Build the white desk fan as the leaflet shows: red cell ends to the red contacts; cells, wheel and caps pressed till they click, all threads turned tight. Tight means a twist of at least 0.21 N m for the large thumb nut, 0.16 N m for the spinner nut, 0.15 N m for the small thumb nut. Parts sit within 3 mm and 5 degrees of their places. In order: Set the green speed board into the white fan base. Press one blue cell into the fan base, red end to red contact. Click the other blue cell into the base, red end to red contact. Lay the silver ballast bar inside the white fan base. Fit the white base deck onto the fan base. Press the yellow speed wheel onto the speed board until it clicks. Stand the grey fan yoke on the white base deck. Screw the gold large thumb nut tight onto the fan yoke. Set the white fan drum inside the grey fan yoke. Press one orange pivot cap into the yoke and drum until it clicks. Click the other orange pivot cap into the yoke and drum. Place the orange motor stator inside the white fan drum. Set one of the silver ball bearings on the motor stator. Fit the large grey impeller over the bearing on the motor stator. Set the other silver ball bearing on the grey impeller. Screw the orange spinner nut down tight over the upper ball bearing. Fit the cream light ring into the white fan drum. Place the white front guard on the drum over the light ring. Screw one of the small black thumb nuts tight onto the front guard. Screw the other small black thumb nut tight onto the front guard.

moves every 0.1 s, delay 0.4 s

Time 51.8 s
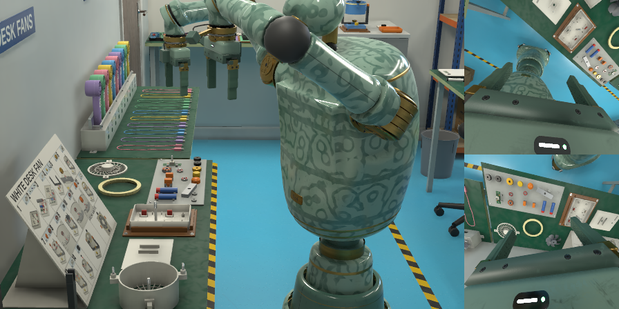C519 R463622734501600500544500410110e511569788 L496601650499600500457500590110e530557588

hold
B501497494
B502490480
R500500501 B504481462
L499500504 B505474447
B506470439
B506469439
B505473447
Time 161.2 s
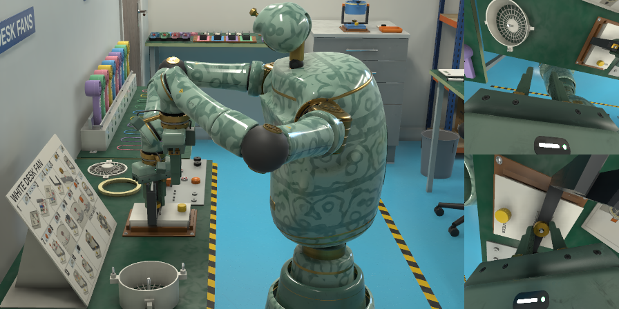C519 R452690679501600499417501444031e458610747 L471642612500600500498500600034e519605560

R501499500500483500500
R501499500500467500500
R501499500500454500500
R501500500500447500500
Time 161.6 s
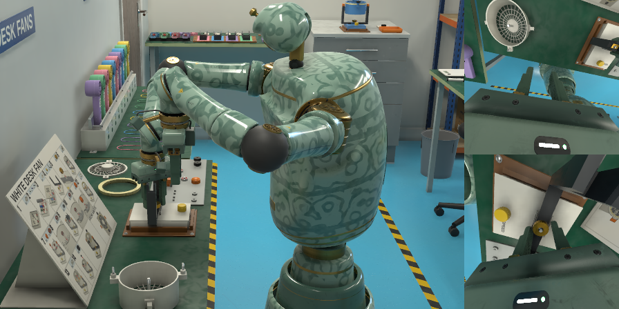C519 R452689679501600499418501443038e458610747 L471643612500600500498500600034e519605560

R500500500500446500500
R500500501500446500500
R500500501500446500500
R501500500500445500500
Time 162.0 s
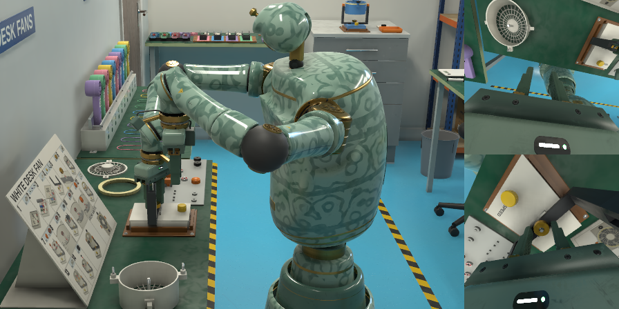C519 R452689679501600499449500414038e458613748 L471643612500600500498500600034e519605560

R501500500500446500500
R501500500500446500500
R501499500500446500500
R501500500500446500500
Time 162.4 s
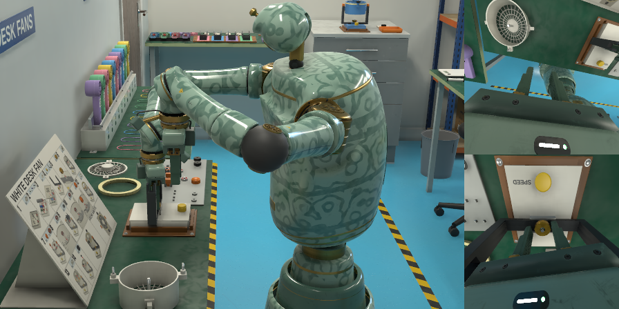C519 R452689679501600499535499406038e458619750 L471643612500600500498500600034e519605560

R500500500500446500500e503516500
R500500501501446500500
R501500501500446500500
R501500500500446500500
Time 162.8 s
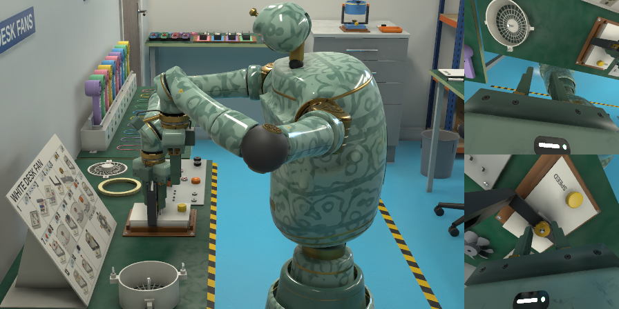C519 R452689679501600499591498459038e459624751 L471643612500600500498500600034e519605560

R500499500500447500500
R500499500500447500500
R501500500500446500500
R501500500500446500500
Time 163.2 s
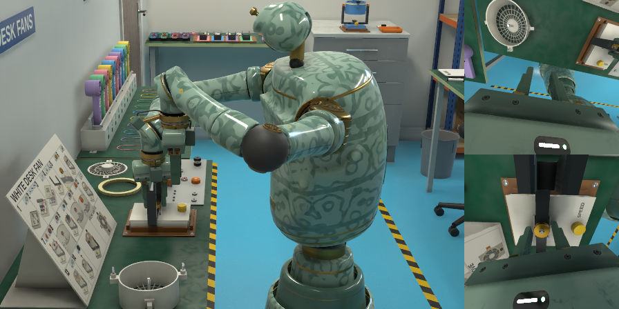C519 R452689679502600499593499537038e460630751 L471643612500600500498500600034e519605560

R501500500500446500500e504516499
R501500500499446500500
R501500500499446500500
R500499500500446500500
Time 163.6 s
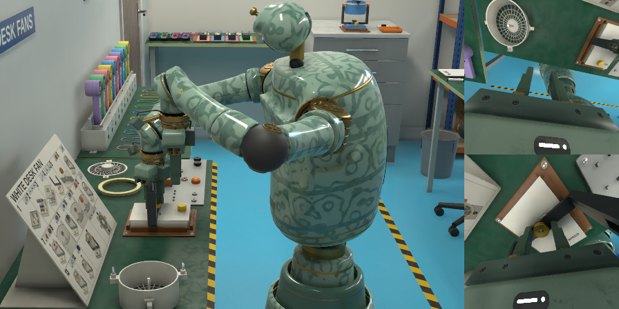C519 R452689679502600499539500592038e461635751 L471643612500600500498500600034e519605560

R501500500500449500500
R501500500500468500500
R501500500500488500500
R500499500
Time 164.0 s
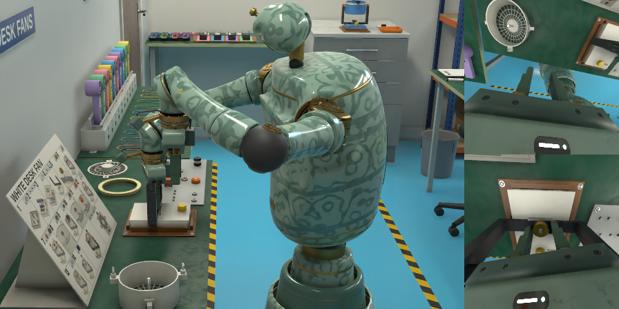C519 R452689679502600499463502593038e463641750 L471643612500600500498500600034e519605560

R500499500500500500462
hold
hold
hold
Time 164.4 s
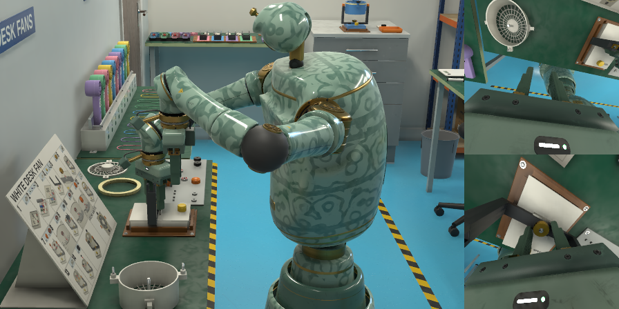C519 R452689679502600499430502571038e464644749 L471643612500600500498500600034e519605560

R500500501500502501500
R500501501500508501500
R500501501500518500500
R500501501500534500500e499496501
R500501501500547500500
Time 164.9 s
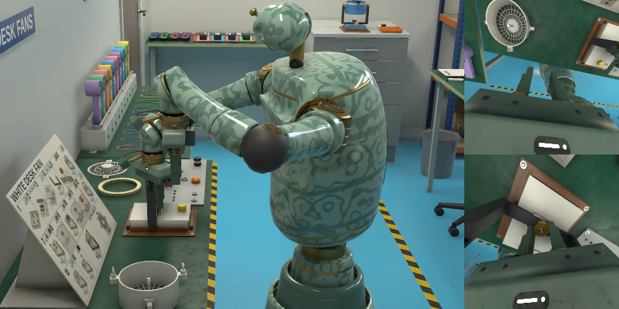C519 R452689679502600499430502571028e463644749 L471643611500600500498500600034e519605560

R500501501501554500500
R500501501501555500500
R499501501501555500500
R499501501501556500500
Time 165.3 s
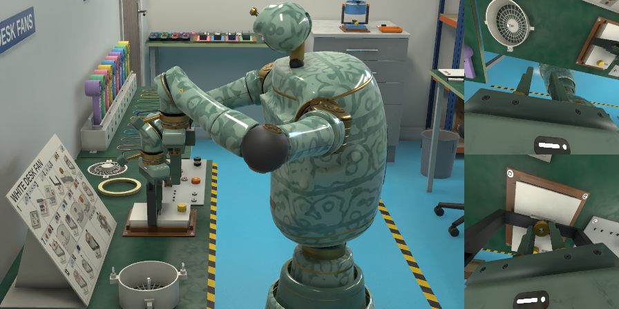C519 R452689679501600499460502591028e463643750 L471642611500600500498500600034e519605560

R499501502501556500500e497490501
R499501502501556500500
R499501502501557500500
R499501502501556500500
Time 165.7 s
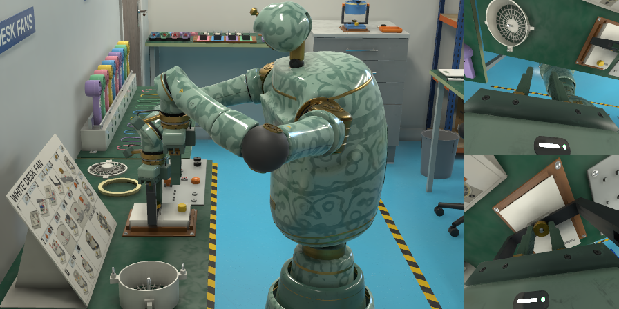C519 R452689678502600499537501593028e461637751 L471643612500600500498500600034e519605560

R499501502501555500500
R500500502501556500500
R500500502501557500500
R500500502501556500500e498489499
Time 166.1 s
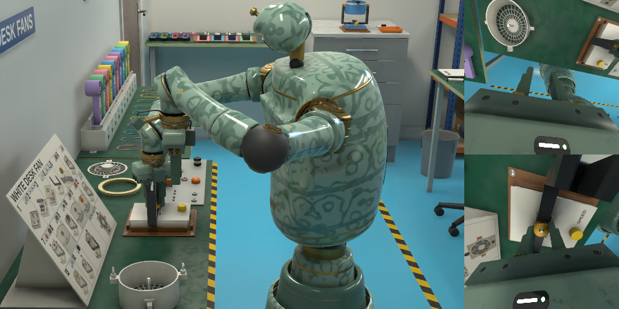C519 R452689678501600498593499537028e460632751 L471642611500600500498500600034e519605560

R500500502501556500500
R500500502501556500500
R500500502500556500500
R500500502500556500500
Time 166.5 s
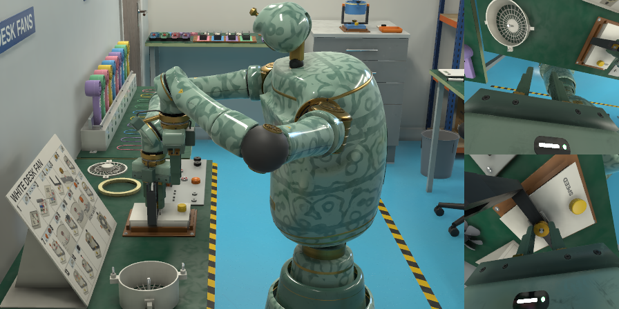C519 R452689678501600499591499459028e459626751 L471643611500600500498500600034e519605560

R500500502500556500500
R500500501500556500500
R500500501500557500500
R500499501500553500500
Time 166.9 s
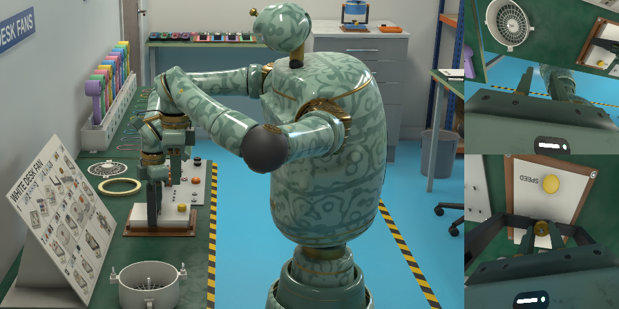C519 R452690678501600499533498406028e458621750 L471642611500600500498500600034e519605560

R500499501500534500500
hold
R501499501500503500500
hold
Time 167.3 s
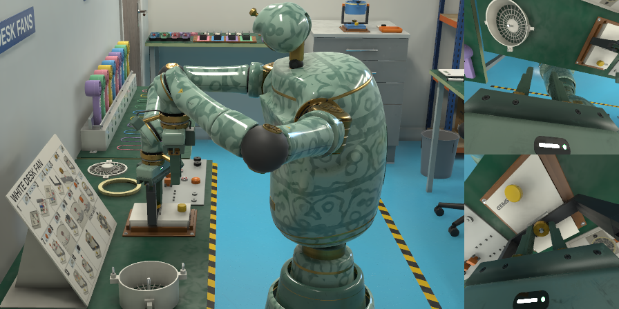C519 R452690679501600499456499410029e458615749 L471643612500600500498500600034e519605560

hold
R501499500500513500500
R501499500500522500500
R500499500500518500500
hold
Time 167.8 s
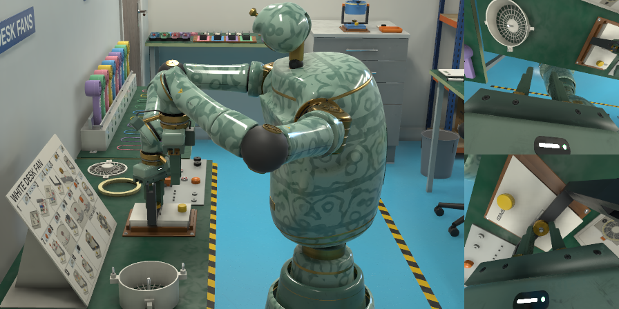C519 R452690679501600499439500421029e458613748 L471643611500600500498500600034e519605560

R500499500
hold
R500499500500500500510
R500499500500500500509
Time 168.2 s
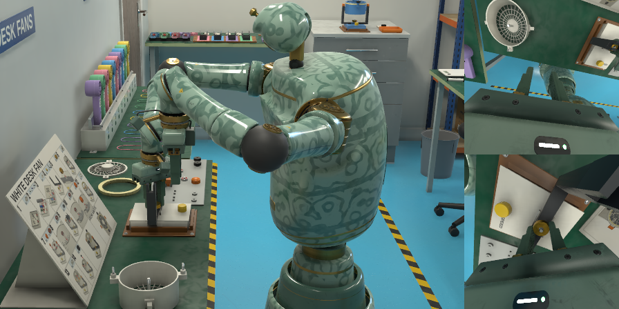C519 R452690679501600499423500436029e458611747 L471642612500600500498500600034e519605560

hold
hold
hold
hold
R501491500 L499504495500499500500
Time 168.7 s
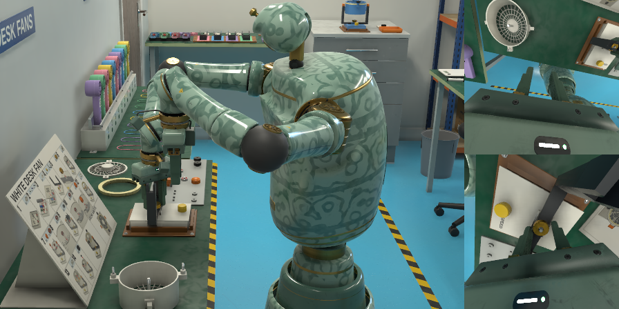C519 R452690679501600499423500436038e458611747 L471643612500600500498500600034e519605560

R502482501500499500500 L496510490
R507480505500494500500 L492518481500498500500
R512484511500487500500e502493516 L489526473500497500497
R515491515500483500500e501501518 L487531467499496500500
R517498516500481500500e501504518 L487532466499496501500
R518502517500480500500 L486533466499496501500
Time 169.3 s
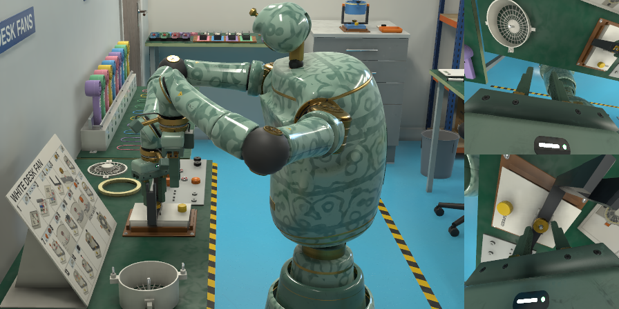C519 R452686679501600499424500436038e458608748 L470645610500600500497500600034e520606560

R518502517500481500500 L486532466499497501500
R518502517501481500500 L487531468499497501500
R517502516501481500500 L488529469499497501497
R517502516501481500500 L491522476500497500500
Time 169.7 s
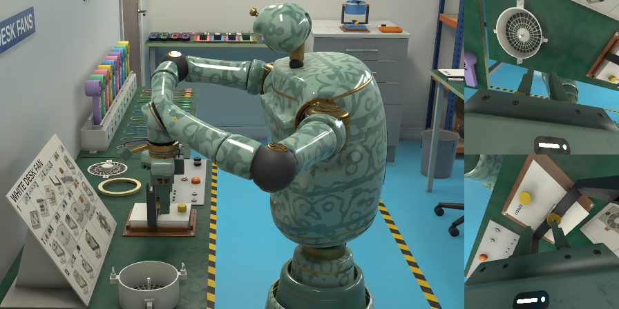C519 R457682684501600499437500422038e459608755 L466655599501600500493500600031e524615557

R517502517500481499500 L494513485500498500500
R516502517500481499500 L497505494
R514502517500481500500
R512502517501481500500 L500500500
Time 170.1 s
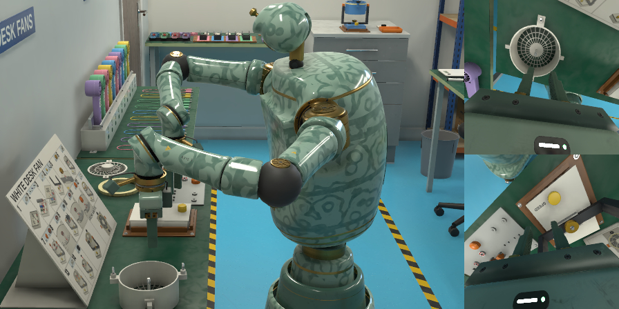C519 R465683692500600499465499406038e460609762 L460670583501600499488501599028e526622556

R510502517501481500500
R509502517500481500500
R507501517500481500500
R505501517500481500500
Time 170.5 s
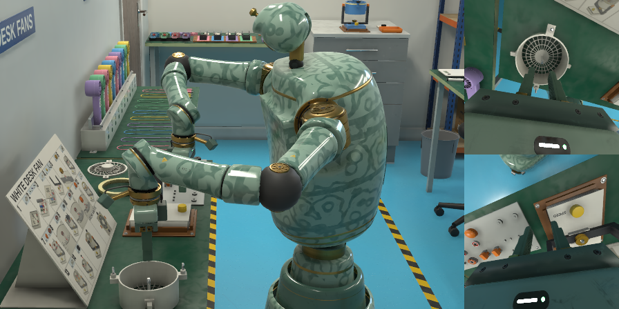C519 R471684699501600498493499400038e462611769 L458674579501600500486500599028e526623556

R503502518501481500500
R501502518501481500500
R499501518500481500500
R497501518500481500500
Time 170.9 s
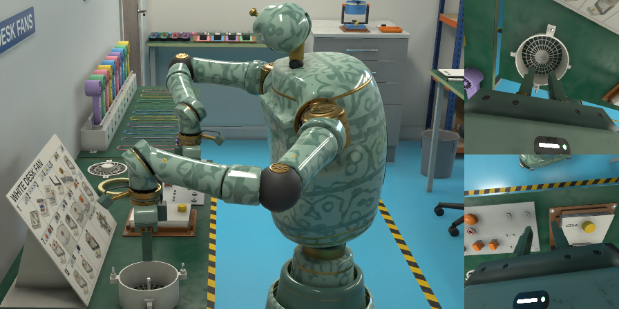C519 R475685705501600498518498402038e464613776 L458674579501600500486501599028e526623556

R496502518501481500500
R494502518501481500500
R492502518500481500500
R490501519500481500500
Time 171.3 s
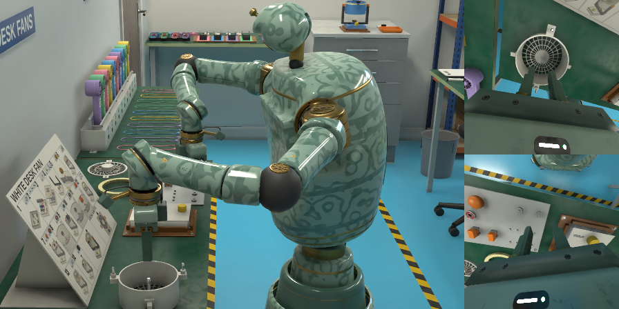C519 R475685713501600498548498412038e468615785 L458674579501600500486501599028e526623556

R488501519500480500500
R486501518500481500500
R486502518501481500500
R486501519501481500500
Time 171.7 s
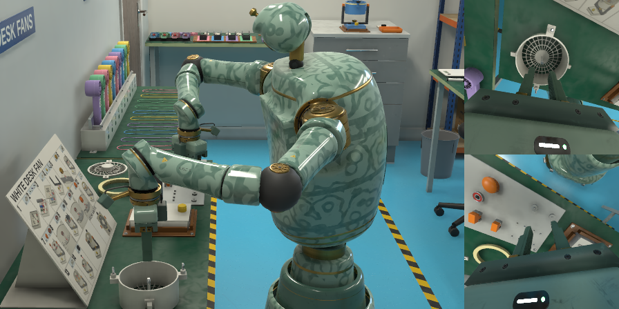C519 R473686720501600499568499427038e473617793 L458674579501600500486501599028e526623556

R485501519500481500500
R485502519500480500500
R486502518500480501500
R485501518500481501500
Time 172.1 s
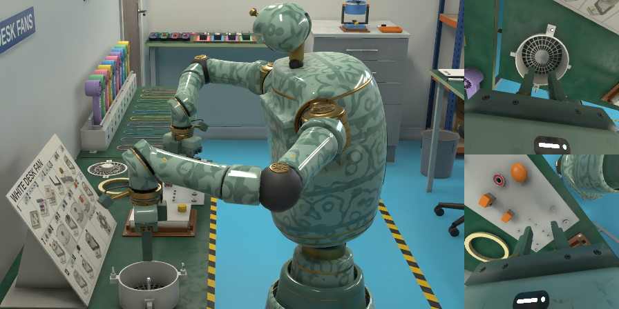C519 R468687728501600498586498449038e479619799 L458674579501600500486501599028e526623556

R486501518500482500500
R489501515500485500500
R492500510500489500500
R496500505501494501500
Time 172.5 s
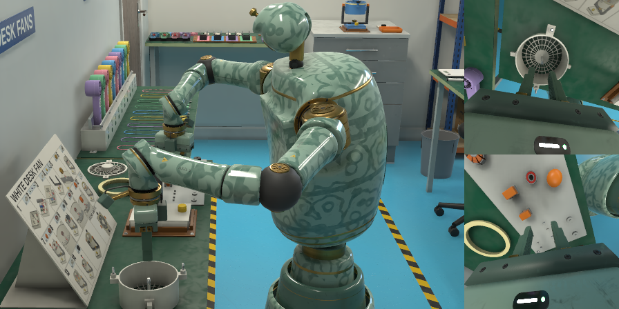C519 R461688735501600499597499475038e484620804 L458674579501600499486501599028e526623556

hold
R501500500500500500500
hold
hold
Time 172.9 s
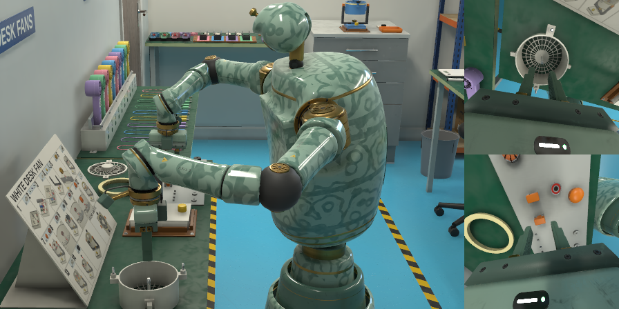C519 R455688742501600498600499501038e487621807 L458674579501600499486501599028e526623556

R500499500
hold
hold
L501506500500500501500
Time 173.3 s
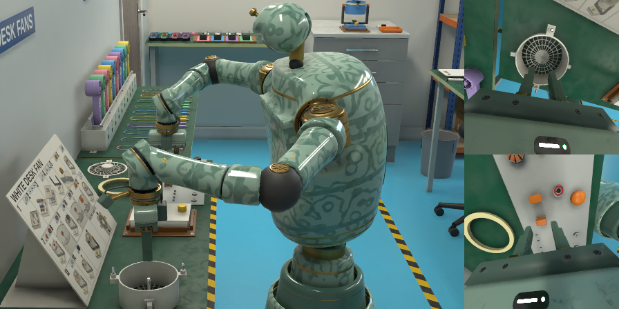C519 R455688743501600499600499502038e487621807 L458674579501600499486501599028e526623556

L501514501
L501519501
L501521501
L501521500
L501521500
L500521500
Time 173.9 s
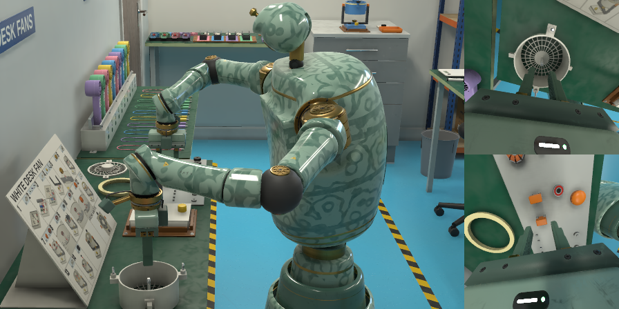C519 R455688743501600499600499502038e487621807 L458678579500600500486501599028e527625556

L500520500
L500518500
L501516500
L501509501
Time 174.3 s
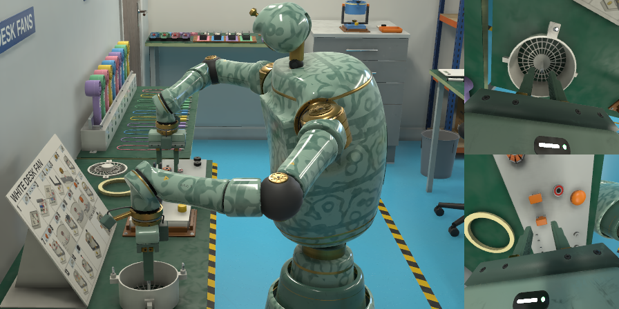C519 R455688743501600499600499502038e487621807 L459687579500600500486501599028e527628557

hold
hold
L500499500499500501472
hold
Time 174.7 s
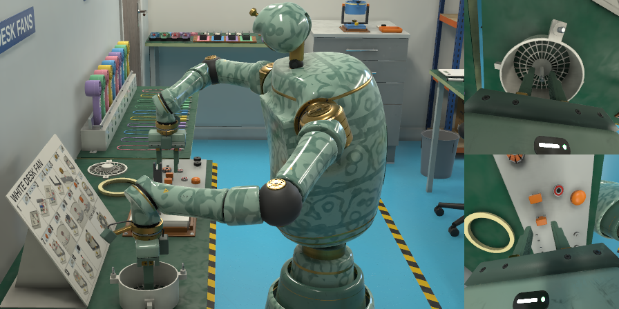C519 R455688743501600499600499502038e487621807 L459695579501600499486501599028e527632558

L501499500500500500500
hold
hold
hold
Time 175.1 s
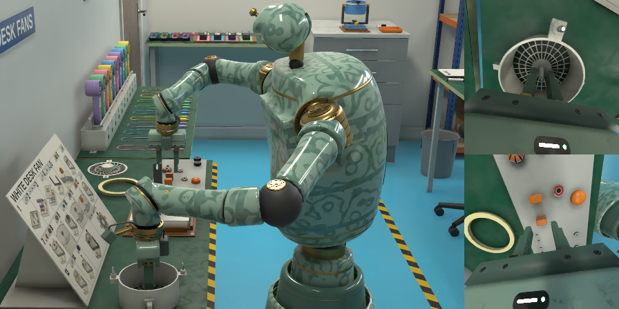C519 R455688743501600499600499502038e487621807 L458695579500600499486501599007e527632558

L500494500
L500487500
L500474500
L501464500
L501457503
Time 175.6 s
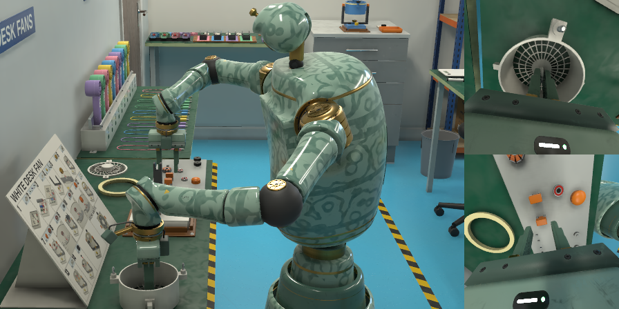C519 R455688743501600499600499502038e487621807 L459695579500600499486501599007e527632558

L502456507
L505460518
L507465530500501499500
L510474542500502499500
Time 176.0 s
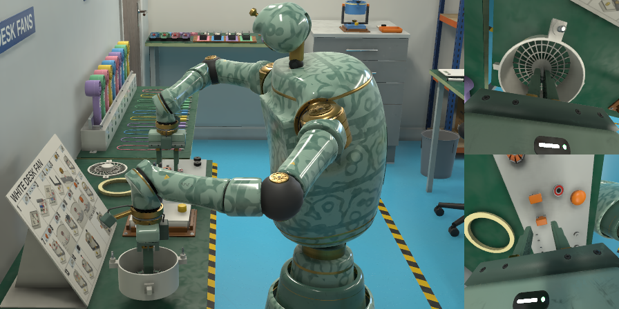C519 R455688743501600499600499502038e487621807 L459683579500600499486501599007e527628557

L512481549500502500500
L512486552500502500500
L512486553501502499500
L510487554501502499500e473492517
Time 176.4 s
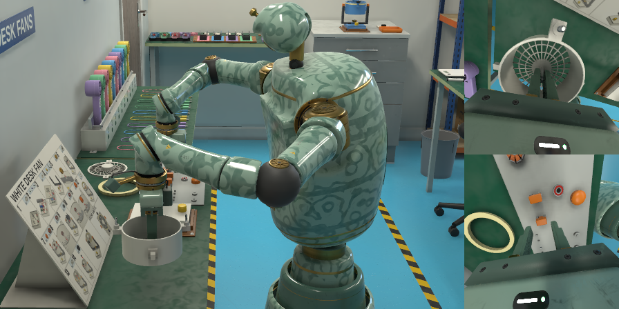C519 R455688743501600499600499502038e487621807 L460667588500600499487501599007e525621557

L507486555501502500500
L503486555500502500500
L500486553500502500500
L495486553501502500500
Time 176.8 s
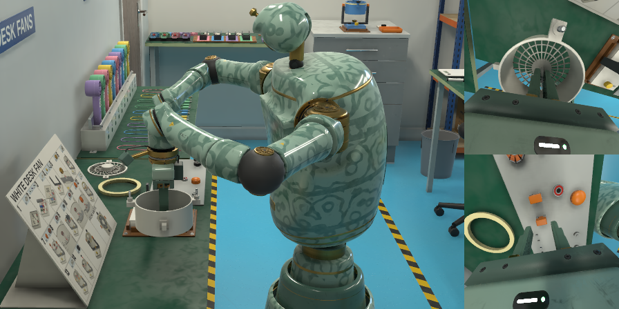C519 R455688743501600499600499502038e487621807 L465661610500600499490501599007e518616560

L492486552501502500500e468489538
L489486552501502500500
L486486551501502501500
L483486550501502501500
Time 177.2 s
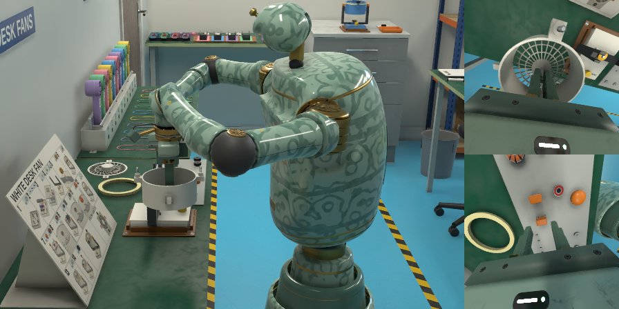C519 R455688743501600499600499502038e487621807 L465656633500600498492502600007e504611571

L481488550500502501500
L481493549e481498550
L483501545501502501500
L488517533
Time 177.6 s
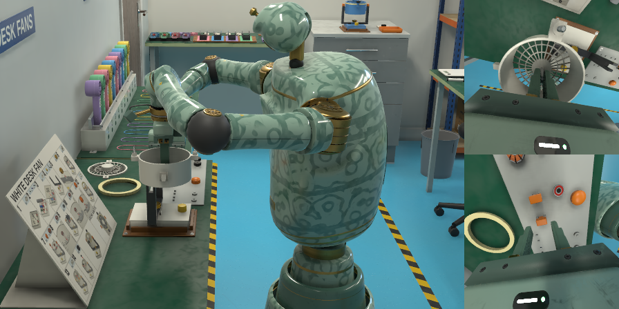C519 R455688743501600499600499502038e487620807 L461651652500600499495501600007e491605588

L492529521
L496529509
L499523502
L500512499
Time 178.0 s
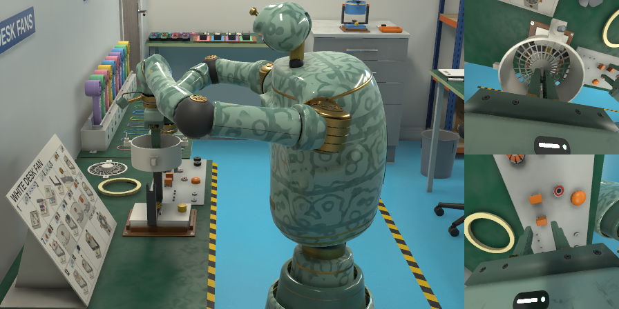C519 R455688743501600499600499502038e487620807 L452649675500600499498501600007e483603608

hold
L500499500
hold
hold
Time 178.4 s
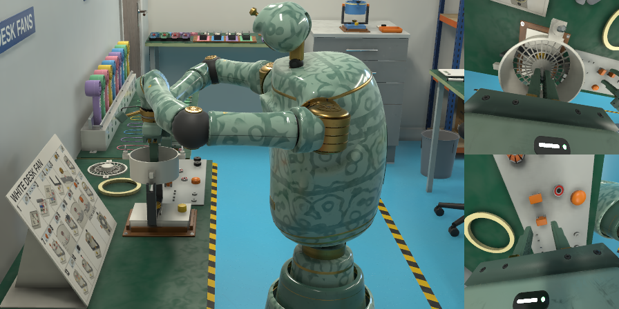C519 R455688743501600499600499502038e487620807 L450659678499600499498501600007e481611613

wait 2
L500503500499501500500
L500507499499502500500
L500508499
L501507500
L501506500
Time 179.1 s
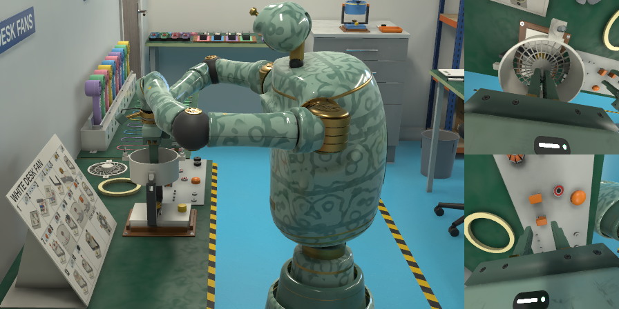C519 R455688743501600499600499502038e487620807 L450660678499600500498500600007e481612613

L501505500
L500503500
hold
hold
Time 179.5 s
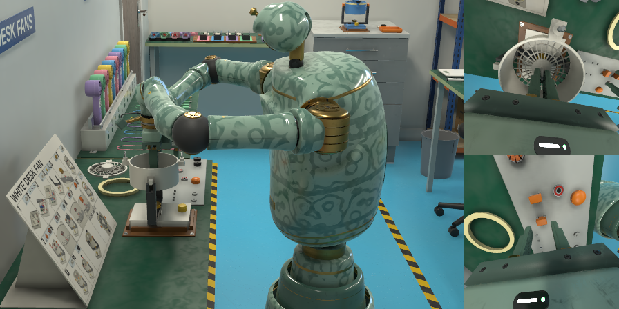C519 R455688743501600499600499502038e487620807 L450664678499600499500501600007e481614614

hold
L501503500
L501506500
L501507500
L500505500
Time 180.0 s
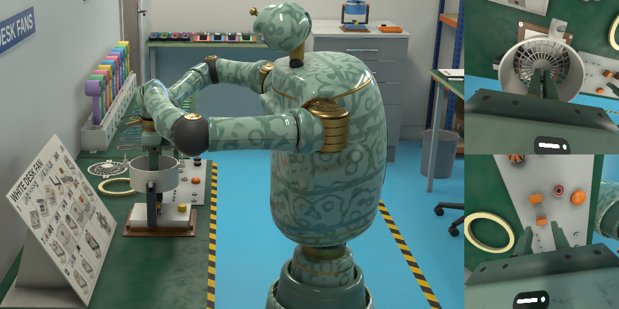C519 R455688743501600499600499502038e487620807 L450666678499600499500501600007e481615614

L500504500
L501503500
hold
hold
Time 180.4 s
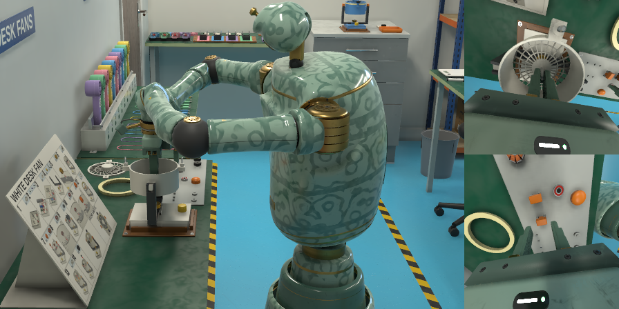C519 R455688743501600499600499502038e487620807 L450668678499600499500501600007e481617613

L501501499499501500519
hold
L500501500500500500500
hold
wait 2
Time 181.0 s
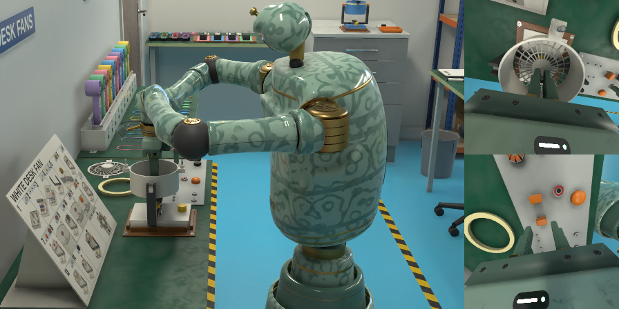C519 R455688743501600499600499502038e487620807 L450669678499600499500501600007e481618613

hold
hold
R501505500 L501492500e500498500
R500511500 L501483500e500491500
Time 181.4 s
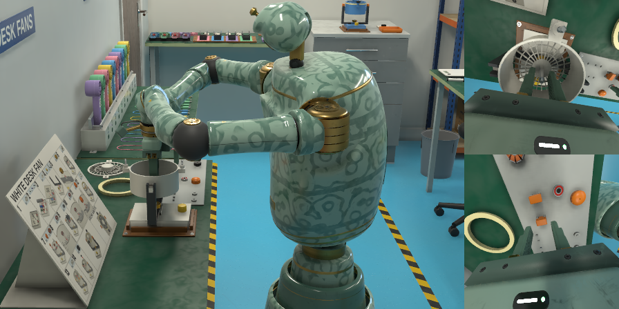C519 R455688743501600499600499502038e487620807 L450670678499600499500501600026e481618613

R500515500 L501471500e500481500
R500516500 L501463498e500474501
R501515500 L505462493
R501511500 L511467486
R501506500 L520478474
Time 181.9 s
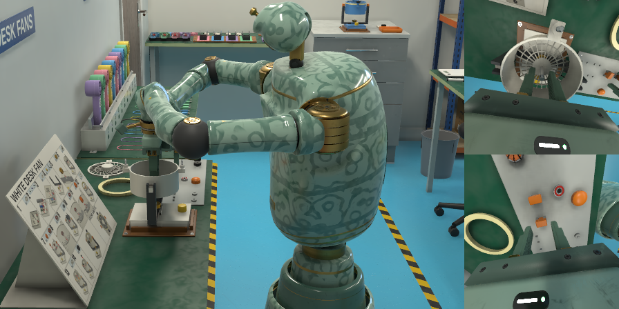C519 R455690743501600499600499502038e487621807 L450667678499600499500501600026e481617613

R501501499500500501462 L527488464
L531492458500500499500e517495455
L533493457
L532494458
